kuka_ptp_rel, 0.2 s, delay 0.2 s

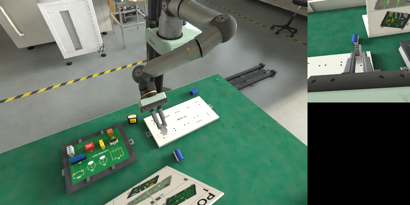R joints -3 85 -67 109 -31 -90 -117, 561 -344 67, 86 -1 -51, -2 -100 -1, 15. Torso joints 539. Camera 825 -525 578, -57 31 -76, 46 89 2

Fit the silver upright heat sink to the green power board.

PTP_REL {A1 -0.23, A2 -0.94, A3 -2.64, A4 -2.43, A5 -6.55, A6 6.21, A7 7.32}
GRIP(0.0)
